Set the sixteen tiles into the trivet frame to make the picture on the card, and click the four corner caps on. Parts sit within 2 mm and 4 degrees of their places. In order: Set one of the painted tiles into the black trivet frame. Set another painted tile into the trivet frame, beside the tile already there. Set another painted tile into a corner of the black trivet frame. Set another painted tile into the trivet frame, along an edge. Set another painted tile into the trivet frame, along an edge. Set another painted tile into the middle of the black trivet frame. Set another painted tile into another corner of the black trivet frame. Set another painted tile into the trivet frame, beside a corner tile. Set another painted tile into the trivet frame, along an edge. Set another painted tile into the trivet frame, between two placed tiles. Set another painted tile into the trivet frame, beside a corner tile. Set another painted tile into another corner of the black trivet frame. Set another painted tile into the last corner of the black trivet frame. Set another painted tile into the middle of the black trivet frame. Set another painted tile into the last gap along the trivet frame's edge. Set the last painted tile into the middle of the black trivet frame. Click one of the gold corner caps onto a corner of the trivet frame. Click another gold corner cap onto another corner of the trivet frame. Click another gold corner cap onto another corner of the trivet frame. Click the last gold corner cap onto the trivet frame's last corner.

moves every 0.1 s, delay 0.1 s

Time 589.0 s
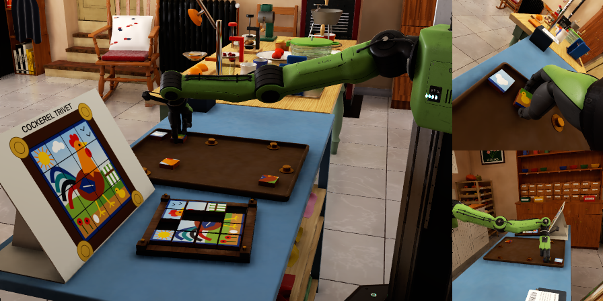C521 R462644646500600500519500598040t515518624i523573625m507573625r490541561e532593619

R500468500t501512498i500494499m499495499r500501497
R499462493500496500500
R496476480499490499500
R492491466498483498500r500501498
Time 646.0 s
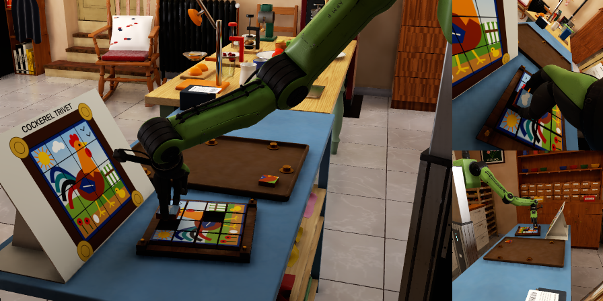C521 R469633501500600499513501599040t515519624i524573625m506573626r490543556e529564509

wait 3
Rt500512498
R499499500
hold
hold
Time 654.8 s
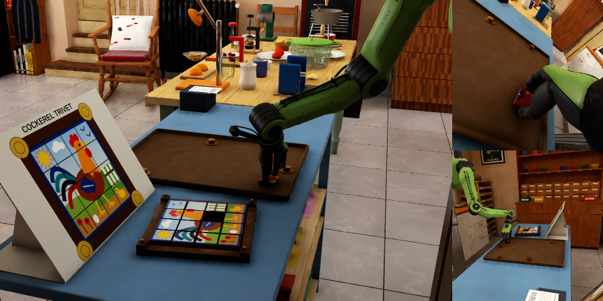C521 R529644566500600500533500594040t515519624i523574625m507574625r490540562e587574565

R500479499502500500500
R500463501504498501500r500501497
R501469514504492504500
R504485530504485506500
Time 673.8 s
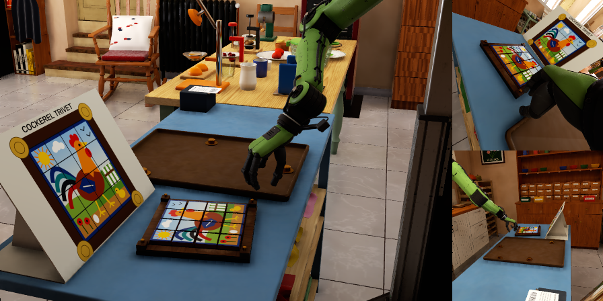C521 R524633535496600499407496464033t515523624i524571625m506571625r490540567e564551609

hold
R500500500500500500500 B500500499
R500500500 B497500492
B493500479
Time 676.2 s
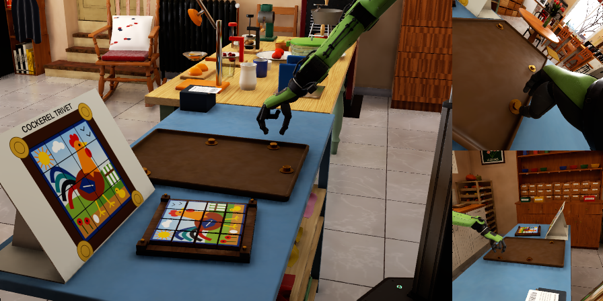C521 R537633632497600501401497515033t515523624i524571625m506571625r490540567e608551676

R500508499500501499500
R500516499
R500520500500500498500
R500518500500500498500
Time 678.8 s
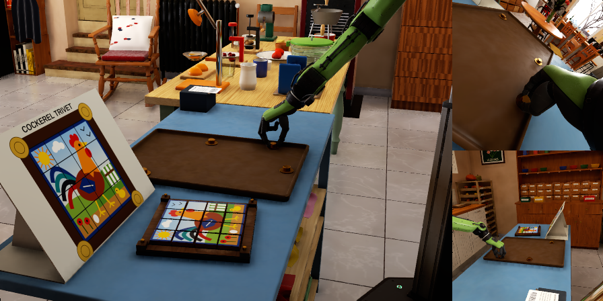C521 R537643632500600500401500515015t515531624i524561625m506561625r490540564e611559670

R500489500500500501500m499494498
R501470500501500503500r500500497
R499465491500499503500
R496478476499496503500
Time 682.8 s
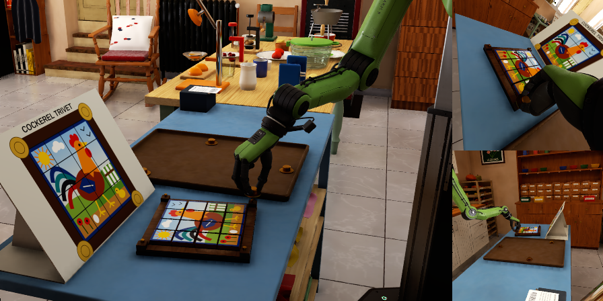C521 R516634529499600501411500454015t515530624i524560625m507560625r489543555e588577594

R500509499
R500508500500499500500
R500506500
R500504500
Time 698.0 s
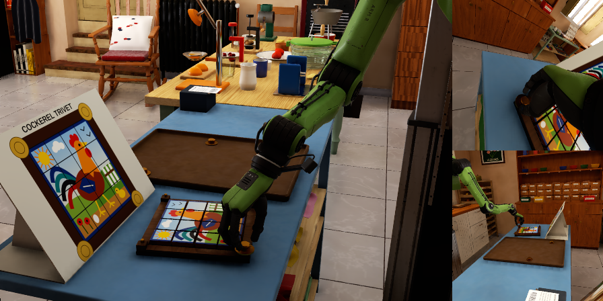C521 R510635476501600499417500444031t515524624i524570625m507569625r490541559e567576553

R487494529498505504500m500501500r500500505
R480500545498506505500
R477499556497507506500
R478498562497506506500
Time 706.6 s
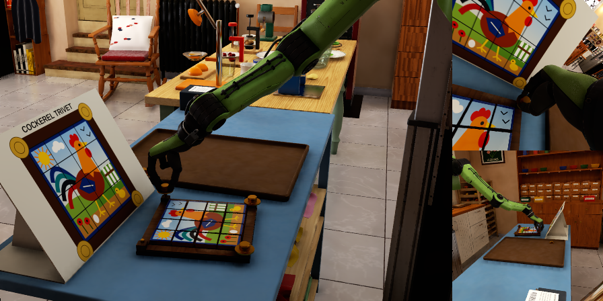C521 R463635535497600500408497538014t515530624i524559625m506561625r490543556e544561567

R500508500499499499500
R500505500
R500503500500499500500
R500502500500499500500
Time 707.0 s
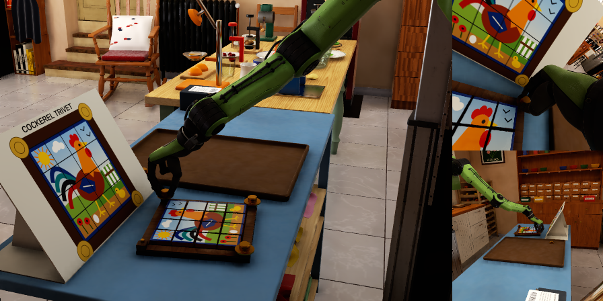C521 R463638535498600499407498537014t515530624i524559625m506561625r490543556e544561565

hold
hold
R500503500500499500500
R500507500
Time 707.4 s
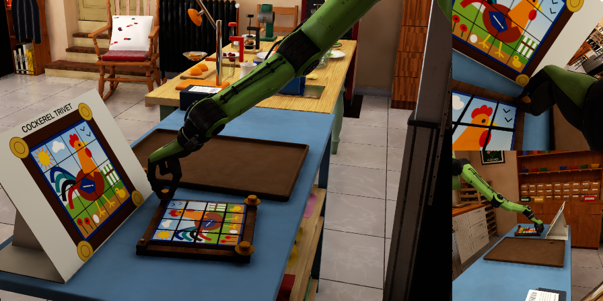C521 R463638535498600499407498537014t515530624i524558625m506561625r490543556e544561565

R500509500500499499500
R500510501500499499500t501512497i499494498
R500510501500499499500
R500509502t502513497i499496499
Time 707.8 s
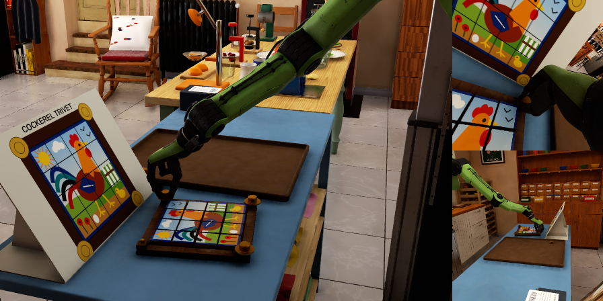C521 R463639534498600499406499535014t514530624i524557625m506560625r490543556e543561563

R500506502500500500500
R501502502500501500500
R500500502501502500500
R500498502
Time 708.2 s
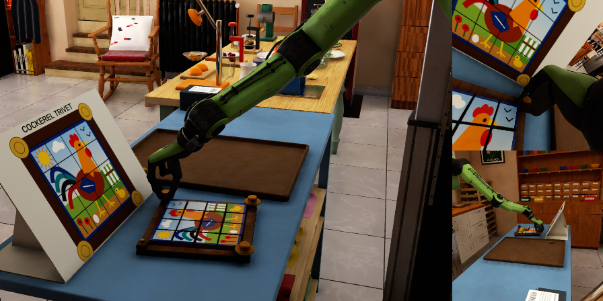C521 R463639534498600499407499536014t513530624i524557625m506561625r490543556e544561564

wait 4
Rt501509498m500495498
R500500501t500503499i500499499m500498499
Rt500499500i500501500m500501500
Rt500498500i500503500m500503500
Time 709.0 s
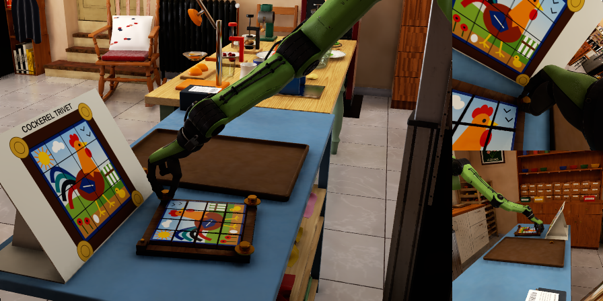C521 R463639535498600500407499537015t514530624i524558625m506561625r490543556e544561565

R500499500t500497500i500504500m500504500
R500496500t500496500i500504500m500505500
R500484499501501502500t500493500i500511500m500508500r500498504
R500472499502501503500t501496500i500509500m500506500r500497506
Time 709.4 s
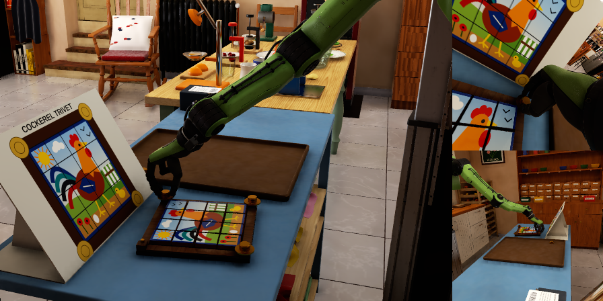C521 R463638535498600500407498537022t514526624i524562625m506565625r490543556e544561565

R493467498503504502500r500498507
R484465496503507501500r500499506
R476456494502510500500
R472446494502512499500r500500503
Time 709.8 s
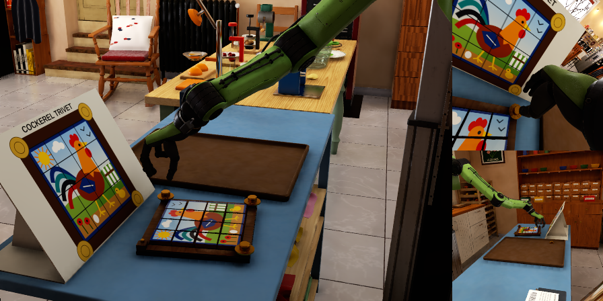C521 R460625534495600503409494542034t515522624i524571625m506571625r490541563e541558567

R472440496501513498500
R474440498499512498500r500500501
R479448500498510498500
R484460501498507498500
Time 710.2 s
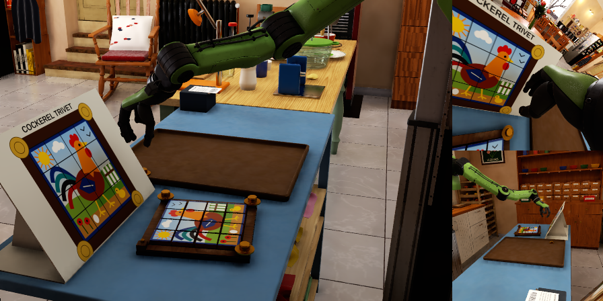C521 R448601532498600505418495557034t515522624i524571625m506571625r490541566e531547558

R492478501499504499500
R498492500
R500499500500500500500
R500500500
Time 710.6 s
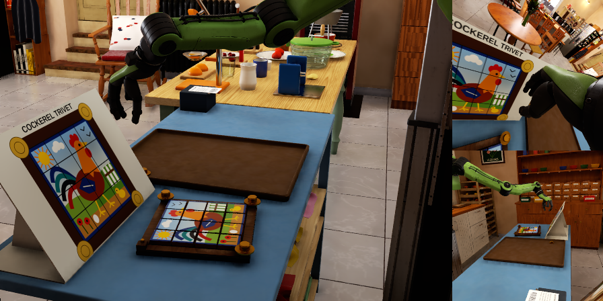C521 R444590532500600503422498563034t515522624i524571625m506571625r490540566e527541554

hold
hold
hold
B500500495
B501500481
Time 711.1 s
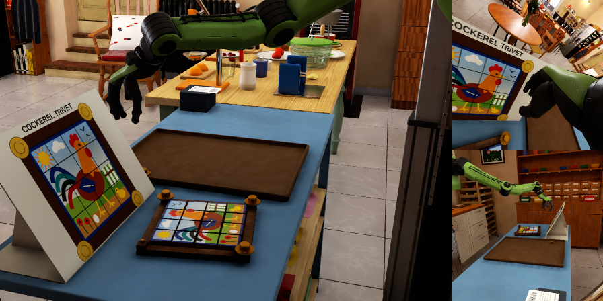C521 R444590532500600503422498563034t515522624i524571625m506571625r490540566e527541554

R500500501 B502500462
R499500503 B502500447
B503500439
B503500441
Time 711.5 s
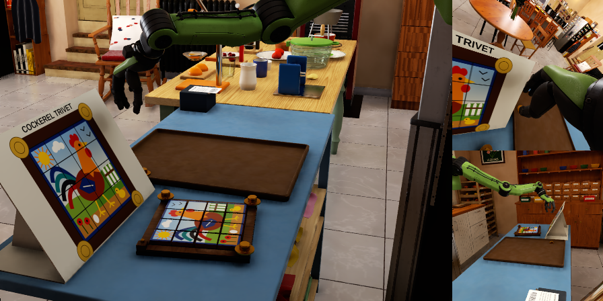C521 R442590556500600503430498572034t515522624i524571625m506571625r490540566e527541565

B503500451
B502500468
R501499497
R501500497
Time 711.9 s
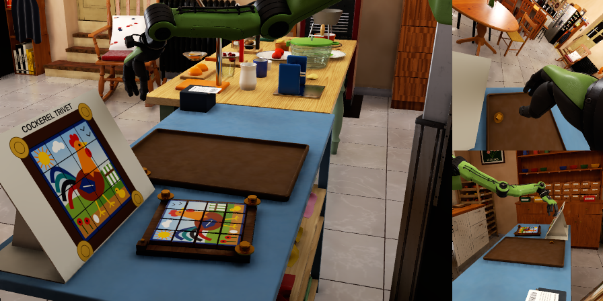C521 R442590580501600503439498579034t515522624i524571625m506571625r490540566e529541581

hold
hold
hold
hold
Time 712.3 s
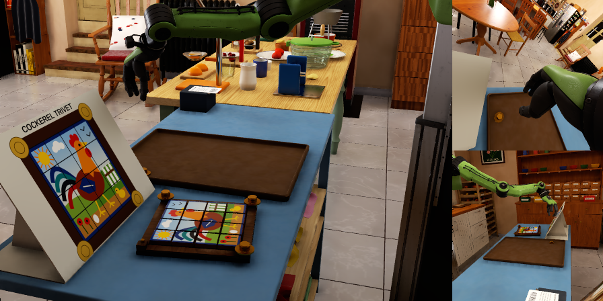C521 R442590580501600503439498580034t515522624i524571625m506571625r490540566e529541581

R500500500
R500504499e500504500
R500510499e500510500
R500516500e500517500
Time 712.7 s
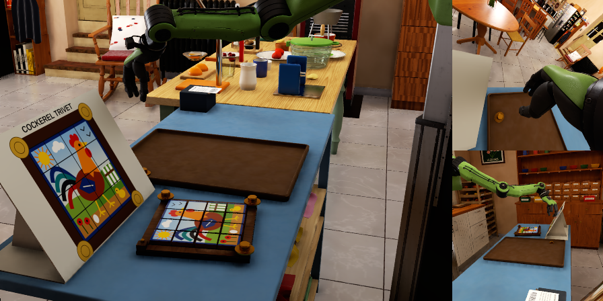C521 R442592580501600503439498579034t515522624i524571625m506571625r490540566e529541581

R500521500e500521500
R500525500e500523500
R500528500e501524499
R500527500e501523500
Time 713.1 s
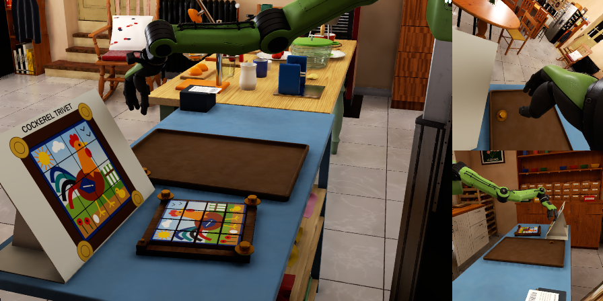C521 R442601580501600502439498579034t515522624i524571625m506571625r490540566e529550581

R500524500e500523500
R500521500e500522500
R500522500e500522500
R500523500e500522500
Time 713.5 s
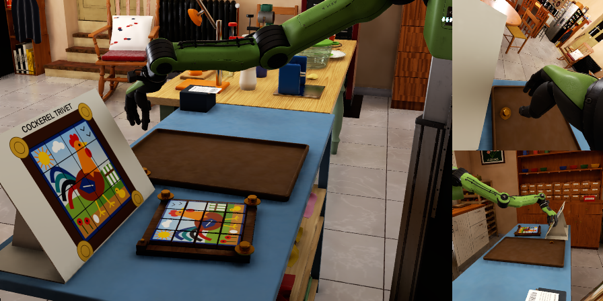C521 R442612580501600502439499579034t515522624i524571625m506571625r490540566e529560581

R500522500e500522500
R500522499e500522500
R500522499e500523500
R500523499e500523500
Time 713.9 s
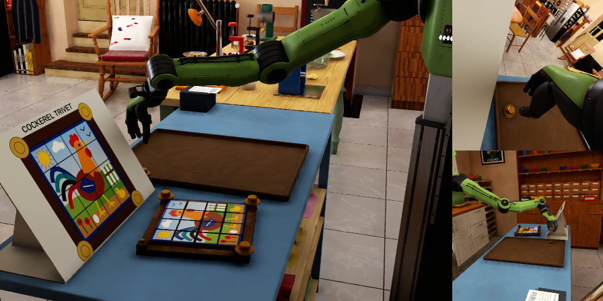C521 R442621580501600502439499579034t515522624i524571625m506571625r490540566e529570581

R500523499e500523500
R500522500e500522500
R500518500e500521501
R500513500e499518501
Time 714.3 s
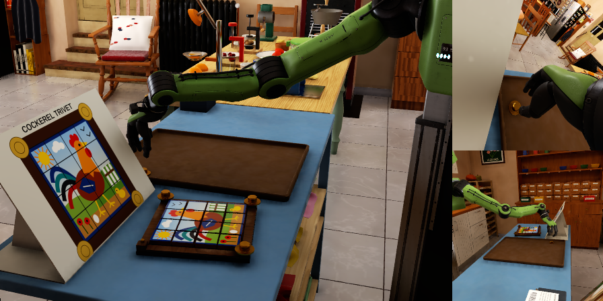C521 R442631580501600502439499579034t515522624i524571625m506571625r490540566e529580581

hold
hold
R501500500
hold
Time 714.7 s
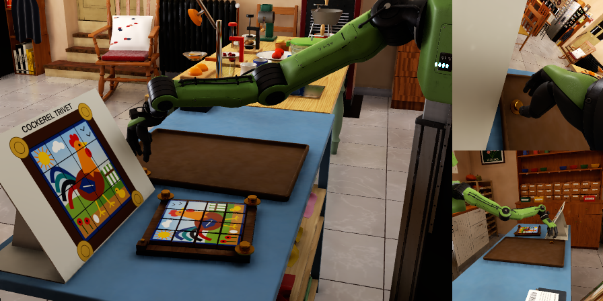C521 R442633580501600503439498579034t515522624i524571625m506571625r490540566e529584581

hold
R500502500
R501508500499501500500
R501515501498502500500
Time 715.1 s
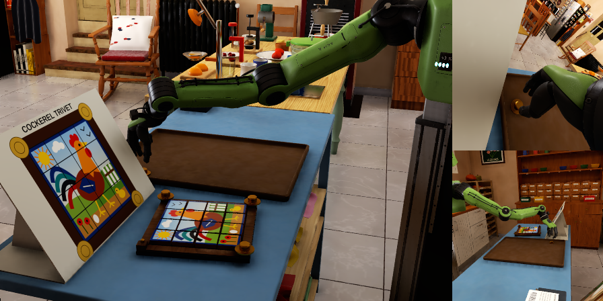C521 R442634580501600503439498580034t515522624i524571625m506571625r490540566e529584581

R501519501
R500519501499499501500
R500516501
R501511500
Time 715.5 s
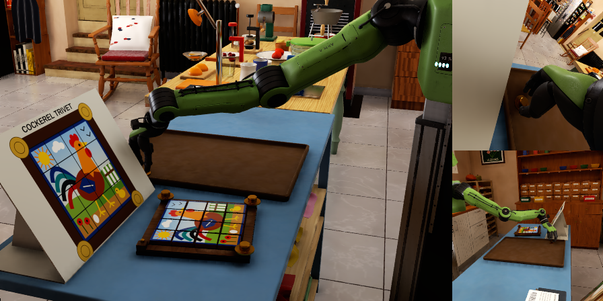C521 R442642580500600500440500580034t515522624i524571625m506571625r490540566e530585580

R501506500500499500500
hold
R500500500500500500500
hold
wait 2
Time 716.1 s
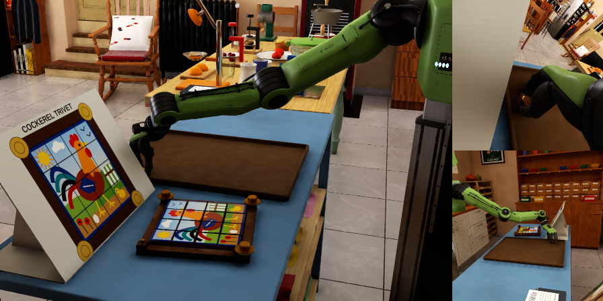C521 R443644580500600500439500579034t515522624i524571625m506571625r490540566e530586580

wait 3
Rt500505500i500495500m500495500
hold
Rt500505500i500495500m500495500
Rt500505500i500495500m500499500
Rt500504500i500495500m500501500
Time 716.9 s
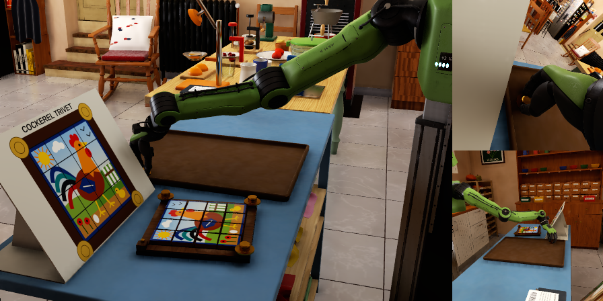C521 R443644580500600500439500579024t515527624i524566625m506567626r490540566e530586580

Rt500499500i500495500
Rt500501500i500499500m500499500
R500500500t500506498i499498499m500497499r500500499
Rt501509498i499497499m500496499r500500497
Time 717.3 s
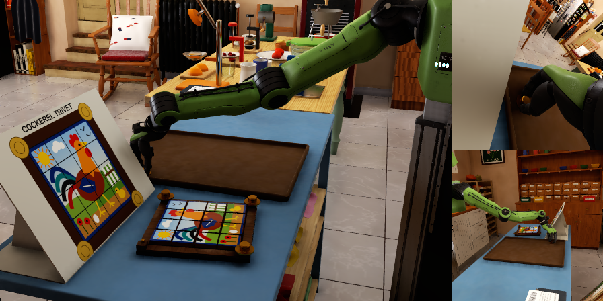C521 R443644580500600500439500579022t515527625i524562626m506567625r490540566e530586580

hold
Rt501506499i499496499m500497499r500500497
Rt501507498m500497499r500500497
R500489500501500500500i499495498
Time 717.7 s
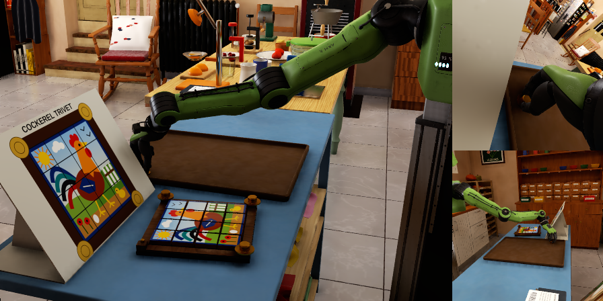C521 R443644580500600500439500579016t515532624i523562625m506564625r490541563e530586580

R500469500503501499500t501508498r500500497
R506463495503502497500r500501497
R516476485501502493500i500494499m500497499
R526491471500500488500t501509498m500496499r500501497
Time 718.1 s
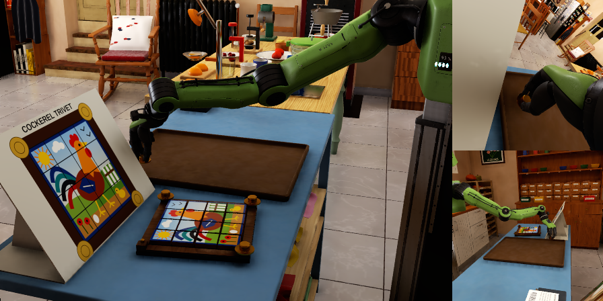C521 R445633579503600503441499581016t515532624i523562625m506563624r490541559e529585581

R533495460499499484500t501510497i499493498
R534495453498496484500m500496499r500501498
R530495448496492486500t501511497m500495499
R523496444495487489500i499493498r500501499
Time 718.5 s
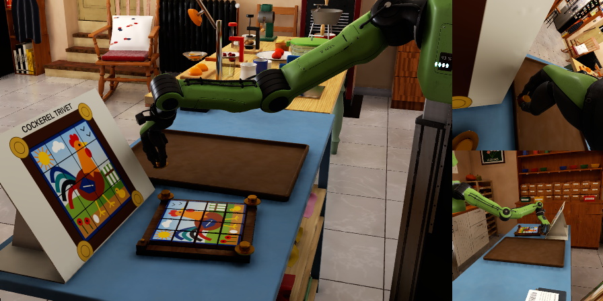C521 R458631562523597502439513578015t515532624i524561625m506563625r490542556e530586574

R514497440493483493500
R505498438491479498500
R497498437491475501500
R493499438491472504500
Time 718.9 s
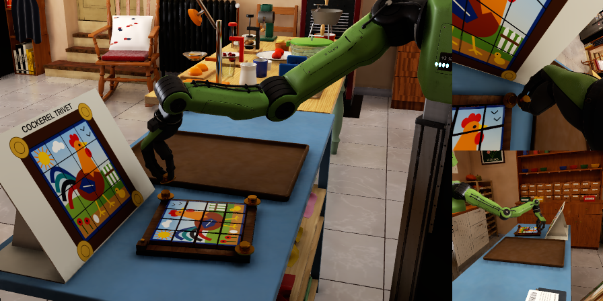C521 R463630536531595499422526557015t515532624i524561625m506563625r490543556e531588562

R491500438491471507500
R491501438492471509500
R491501439493470510500
R493502440494470511500
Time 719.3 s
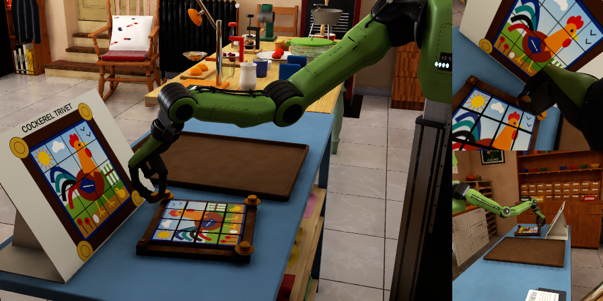C521 R460630514523597499405523522015t515532624i524561625m506563625r490543556e534588550

R496503441496470512500
R499503446497473512500
R500503456497478511500
R501503470498486508500
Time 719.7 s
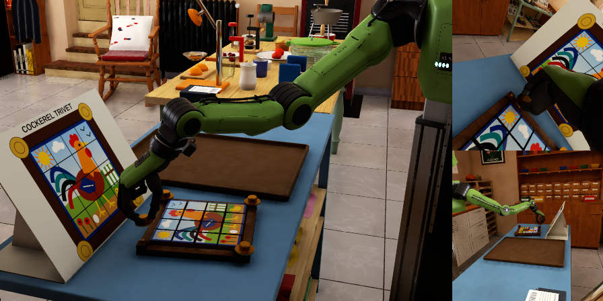C521 R457631488506600501403506475015t515532624i524561625m506563625r490543556e537586540

R501502486499493504500
hold
hold
hold
R501503499500500501500
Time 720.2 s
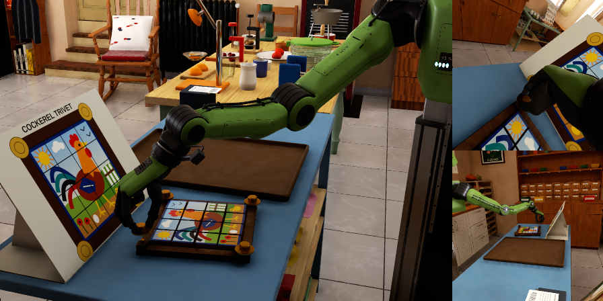C521 R457632482500600500406500466015t515532624i524561625m506563625r490543556e538586537

R501506500500499501500
R502508500500498501500
R501509500
R501509500
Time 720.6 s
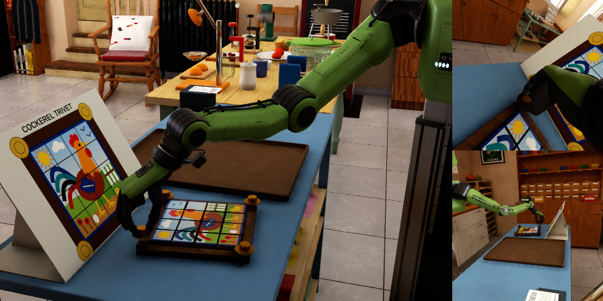C521 R457633482499600500406499465015t515532624i524561625m506563625r490543556e539587537

R500508500t503511497m500495497
R500506500
R500504500
hold
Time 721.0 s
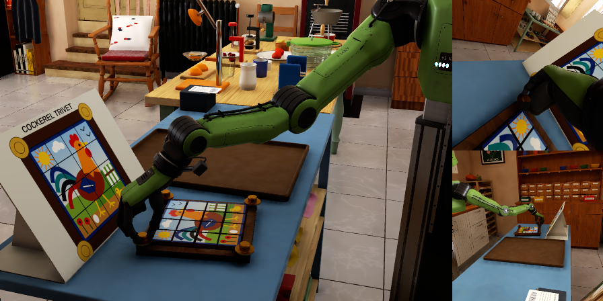C521 R458638482499600500407499464015t516532624i524561625m506562624r490543556e539587537

hold
hold
R500503500
R500506500500499500500
R501507500
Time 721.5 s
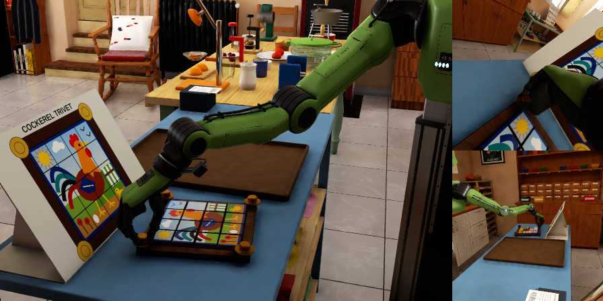C521 R457639482499600500407499464015t516532624i524561625m506562624r490543556e539587537

R501509500
hold
hold
R500505501
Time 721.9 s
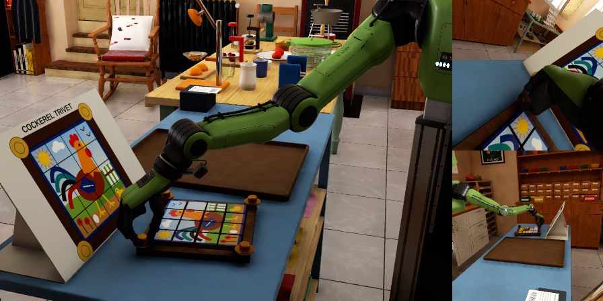C521 R457639482498600499407498463014t515532624i524561625m506562624r490543556e539587536

R501501501
R501499501
R501497500500500500500
Rt501511497m500496499
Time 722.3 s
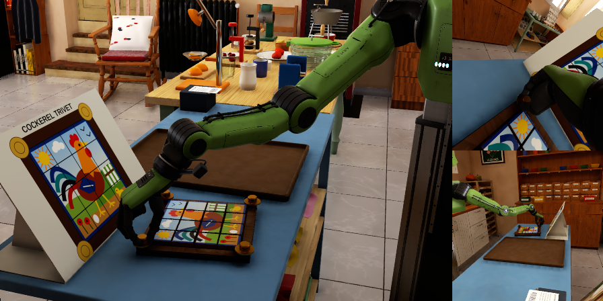C521 R457639482499600500407499463015t515532624i524561625m506562624r490543556e539587537

R500497500500500500500
hold
hold
R500499501t501508498i499495499m500496499
Rt500503499i500498499m500499499
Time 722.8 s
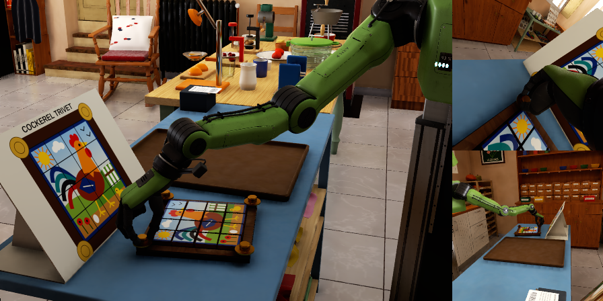C521 R457639482499600500407499463015t515532624i524561625m506563625r490543556e539587537

Rt500499500i500501500m500501500
Rt500498500i500502500m500503500
R500498500t500497500i500503500m500504500
R500494500t500496500i500504500m500505500
R501482500t500488500i500512500m500511500r500498504
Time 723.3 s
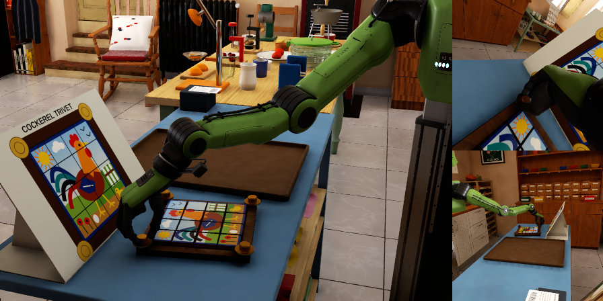C521 R457638482499600500407499463019t515530624i525563626m506565625r490543556e539587537

R501470500501501500500t500487500i499514500m500511500r500499505
R504468502t500489500m500509500r500500507
R509471505501502499500r500499506
R515469508r500499505
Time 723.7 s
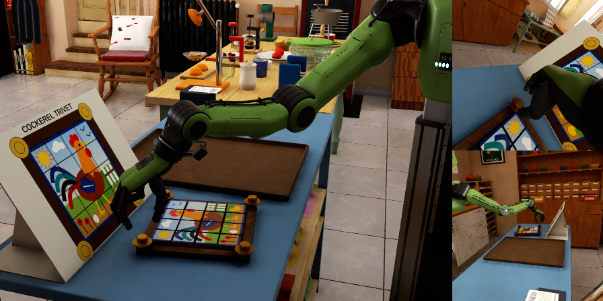C521 R458628483499600501407499464045t515517624i524577626m506577625r490542560e538587538

R518462510501502499500
R521459513501502500500
R522458514501502500500
R520464512501501501500
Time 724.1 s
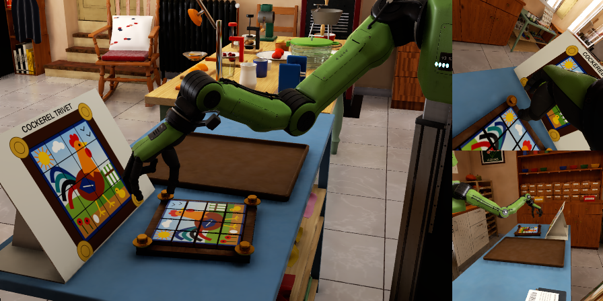C521 R465613487499600502406500467049t515515624i524579626m506579625r490541565e539591541

R516472510500501501500r500499501
R510485506
hold
hold
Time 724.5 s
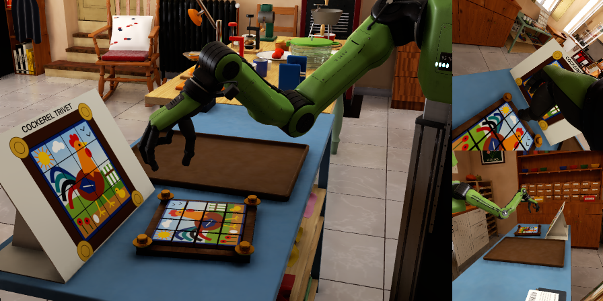C521 R472601491497600502405498469049t515515624i524579626m506579625r490540566e539592544

hold
hold
R500499500
hold
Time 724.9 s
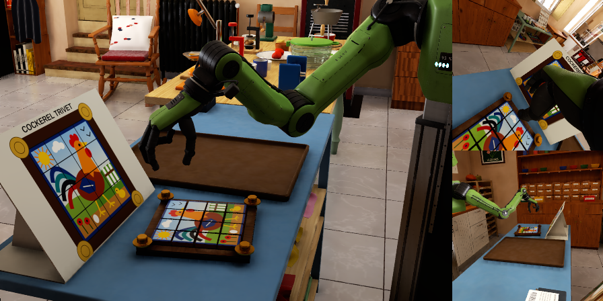C521 R472601491498600502405498469049t515515624i524579626m506579625r490540566e539592543

hold
hold
hold
hold
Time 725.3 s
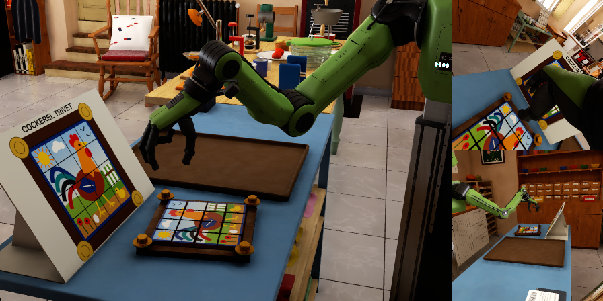C521 R472601491498600503405499469049t515515624i524579626m506579625r490540566e539592543

hold
hold
hold
hold
